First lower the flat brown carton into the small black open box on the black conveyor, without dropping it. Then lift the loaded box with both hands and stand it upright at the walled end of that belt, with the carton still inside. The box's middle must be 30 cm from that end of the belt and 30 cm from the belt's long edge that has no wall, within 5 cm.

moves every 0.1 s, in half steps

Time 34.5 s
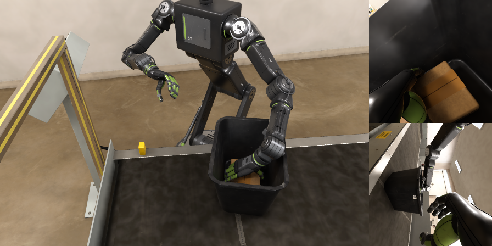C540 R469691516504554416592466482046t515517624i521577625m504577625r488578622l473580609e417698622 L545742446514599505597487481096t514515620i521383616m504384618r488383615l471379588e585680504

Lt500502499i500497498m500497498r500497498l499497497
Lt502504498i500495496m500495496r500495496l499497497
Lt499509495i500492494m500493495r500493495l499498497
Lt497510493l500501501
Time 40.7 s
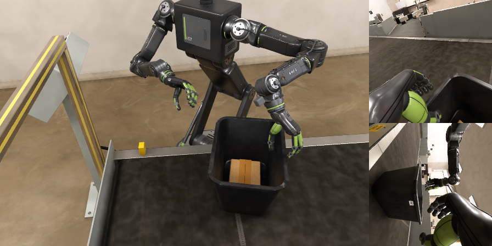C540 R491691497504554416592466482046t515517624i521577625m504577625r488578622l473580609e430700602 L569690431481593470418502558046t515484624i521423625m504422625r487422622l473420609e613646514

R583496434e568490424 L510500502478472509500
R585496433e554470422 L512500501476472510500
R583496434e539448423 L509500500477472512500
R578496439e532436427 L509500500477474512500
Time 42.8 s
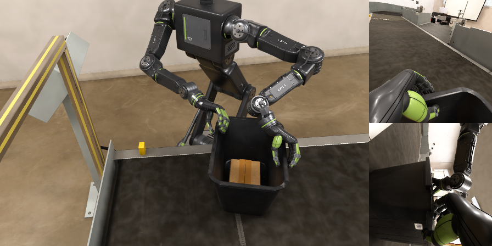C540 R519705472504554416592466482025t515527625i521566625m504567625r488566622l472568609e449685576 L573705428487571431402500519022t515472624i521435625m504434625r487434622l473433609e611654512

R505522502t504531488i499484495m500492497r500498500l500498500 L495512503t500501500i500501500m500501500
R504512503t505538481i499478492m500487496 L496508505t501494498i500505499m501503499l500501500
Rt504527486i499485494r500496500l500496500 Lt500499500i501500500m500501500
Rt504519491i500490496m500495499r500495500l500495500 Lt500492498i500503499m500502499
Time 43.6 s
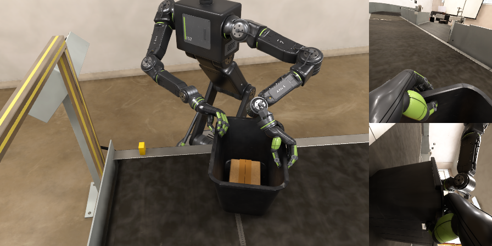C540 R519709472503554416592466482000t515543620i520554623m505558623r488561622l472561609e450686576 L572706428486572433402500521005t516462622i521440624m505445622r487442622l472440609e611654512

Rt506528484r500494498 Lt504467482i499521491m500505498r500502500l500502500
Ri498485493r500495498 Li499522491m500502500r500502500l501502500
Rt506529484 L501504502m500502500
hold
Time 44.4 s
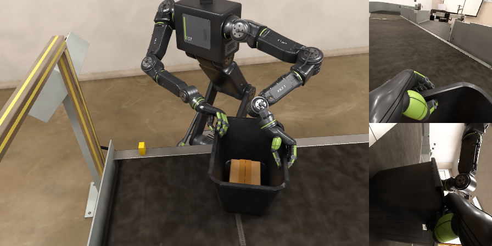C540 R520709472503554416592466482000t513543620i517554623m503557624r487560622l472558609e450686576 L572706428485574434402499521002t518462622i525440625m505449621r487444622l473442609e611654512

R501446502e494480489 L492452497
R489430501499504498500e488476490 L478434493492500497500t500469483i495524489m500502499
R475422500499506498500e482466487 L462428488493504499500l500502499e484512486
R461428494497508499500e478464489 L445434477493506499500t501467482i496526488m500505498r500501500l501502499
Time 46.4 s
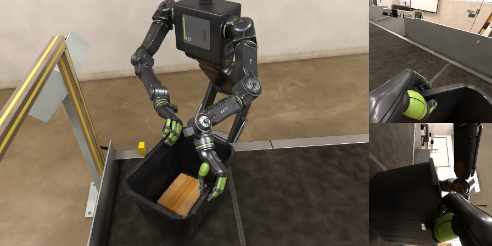C540 R471698454472554421579467449000t516543621i520554623m503558624r487561622l472558609e440676575 L503696393462572442416500555002t516461622i522439626m505449621r487447622l472442608e549670494

R504494503
L501496506496498500500
Li498527487l499499500
R505492504
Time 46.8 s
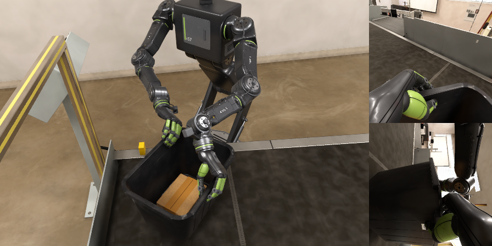C540 R470699453472555421579467449000t516543621i520554623m503558624r487561622l472558609e440676575 L503697392462572442417500555002t516461622i521439626m505449621r487447622l474442608e548670494

R505496504 L498500505
R505504504 L498506505
R505512504 L498516505
R505518504t506529483r500496499e511500494 L501522506
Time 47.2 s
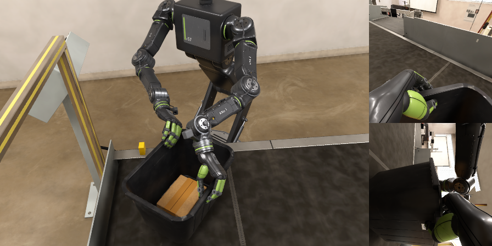C540 R470701453472555421579467449000t516543621i520554623m503558624r487561622l472558609e441678575 L502699392462572442417500555001t516461622i521439625m505449621r487447622l473441608e548671495

R504522503e512500494 L501526506
R504520503e514502493 L498524505m500507496l501500500
R502518504 L496522505
R499512503 L494516505
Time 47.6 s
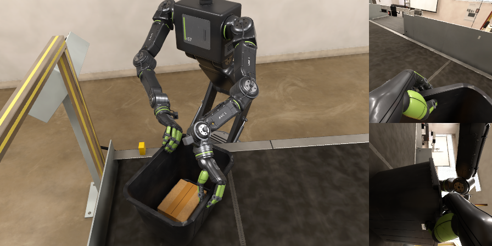C540 R470707453472554421579466449000t516543621i520554623m503558624r487561622l472558609e442679575 L502705392462572442417500555001t516461622i521439625m506449621r487447622l474441609e547672495

R499506503 L494508505
R502502504 L497508506
R504500503 L500508504t501468483m499508495
R505498502
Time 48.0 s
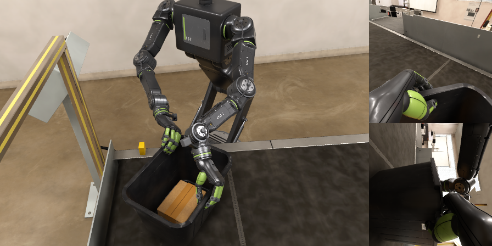C540 R469709453472554421579466449000t515543621i520554623m503558624r487561622l472558609e442678575 L501706392462573443417500555001t516461622i521439625m506449621r487447622l474441608e544672496

hold
hold
R505500502t503516493i500492496m501495498r500498499 Lt500483493i500514495m500504497
Rt500499500i500499500m500499500r500499500 Lt501500500i500501500m501500500
Rt500498500i500502500m500502500r500502500l500502500 Lt500502500i500498500m500498500r500498500l500498500
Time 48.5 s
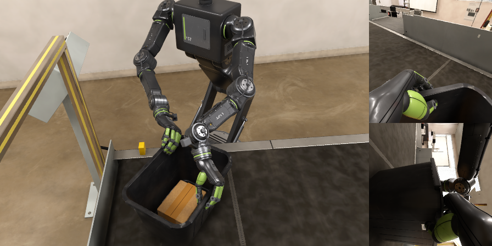C540 R469709453472554421579466449000t515541621i520554624m504558624r487561622l472558609e443678575 L501706392463573443417500555005t516462623i521437626m505448622r487447622l474441608e544672496

Rt500497500i500504500m499505500r500505500l500505500 Lt500504499i499497499m500496500r500495500l500496500
Rt501489501i500512501m500511501r500510500l501510500 Lt499511500i500491499m500489501r500484500l498491501
R503500505t501476502i500519502m500516501r501511500l500518500 Lt499521501i500481499m500480503r500479500l498481501
Rt501477502i501516502m501513501r501511499l500515500 Lt499517502i500485500m499482503l499485500
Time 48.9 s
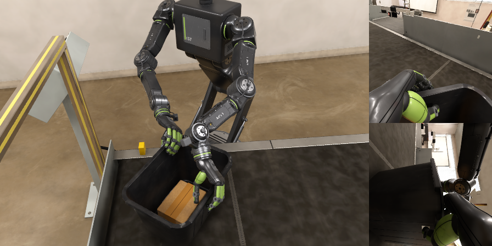C540 R470709453472554421579466449033t515523623i520570625m503572625r487572622l472574610e443678574 L501705392463572442416501555036t515478623i521423625m505432624r487428622l472425610e544672496

Rt500487501i501510500l500510500 Li500495500m499487502r500490500l500486499
Rt500497501i501504500m500503500 L503508505i500502501r500496500l501488498
Ri500502500 Li500503500l501490498
Rm500501500 Ll501495499
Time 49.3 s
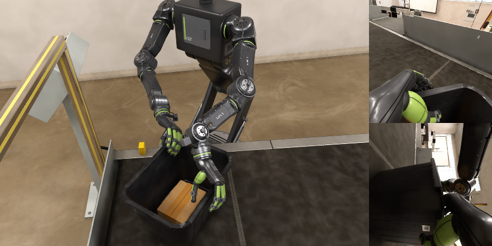C540 R470709453472554421579466449046t515516624i521577625m504577625r488577621l472580610e443678575 L501705392463572442417501555046t515484624i521422625m504423625r487422622l473411608e544672496

hold
R500496504t500493500i500507500m500507500r500507500l500507500 L505506504t500507500i500493500m500492500r500493500l500495499
R498490505 L506500503l500497500
R497478506t500490500i500510500m500510500r500510500l500509499 L507488501t500510500i500490500m500489500r500491500l500493498
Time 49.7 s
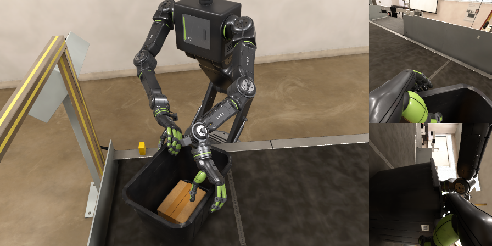C540 R469708453472554421579466449058t515510625i521583625m504583625r488584621l472587610e443678575 L501705392462572442416501555059t515490624i521416625m504416625r487416622l473406607e545672496

R495464507t500483500i500515500m500517500r500517500l500513496 L509470500t500517500i500484500m500483500r500485500l500490496
R496448513i500514500l500511496 L510450506m500486500r500486500l499494497e520484492
R497434524i500509500l500507497 L509434518l499499499
R501430540 L514428536l499501501
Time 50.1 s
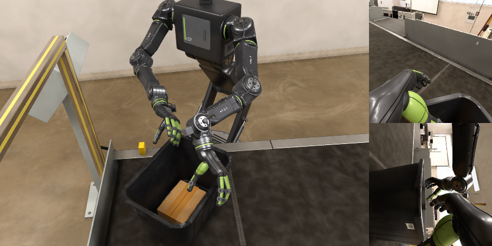C540 R468696456472554421579466449090t515494625i521599625m504599625r488599621l472599605e438677577 L503694394462571441416500554089t515506624i521402625m504401625r487401622l472400604e549670494

R501430563 L519428558r500499500
R502430578 L523430574
R502430585e472530542 L525430582
R501432588e475524538 L525432582
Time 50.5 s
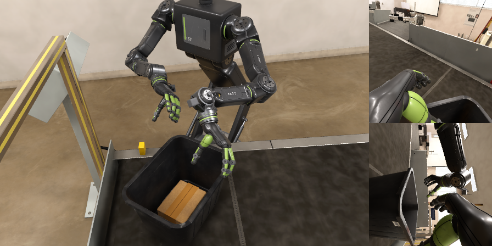C540 R469681473472554421579466449090t515494625i521599626m504599625r488600621l472600605e430683585 L508679410462571440416501554090t515506624i521401625m504401625r487400622l472400605e563670494

R502436585e469508532 L526436579
R500448570e472498524 L521448566
R501462549500500500500e481494515 L513462547
R501480527 L507478526
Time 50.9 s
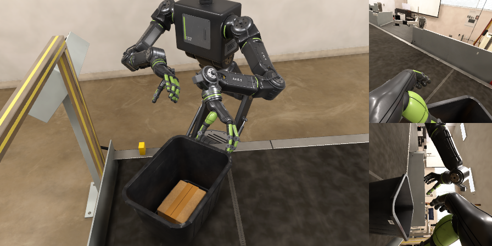C540 R469672485472554421579466449090t515494625i521599626m504599625r488600621l472600605e424684591 L512670421462571440416501554090t515506624i521401625m504401625r487400622l472400605e571667495

R499492512 L503490510
hold
R501496502 L500498504
hold
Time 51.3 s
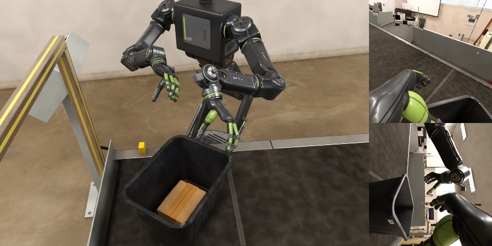C540 R469671486472554421579466449090t515494625i521599626m504599625r488600621l472600605e424684591 L512669422462571441416500554090t515506624i521401625m504401625r487400622l472400605e572667495

hold
hold
hold
hold
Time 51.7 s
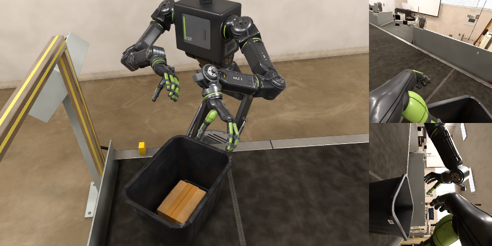C540 R469671486472554421579466449090t515494625i521599626m504599625r488600621l472600605e424684591 L512669423462571441416500554090t515506624i521401625m504401625r487400622l472400605e572667495

hold
hold
hold
hold
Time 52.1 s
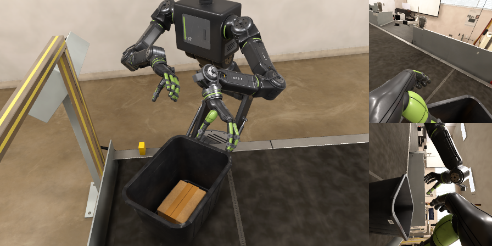C540 R469671486472554421579466449090t515494625i521599626m504599625r488600621l472600605e424684591 L512669423462571441416500554090t515506624i521401625m504401625r487400622l472400605e572667495

done
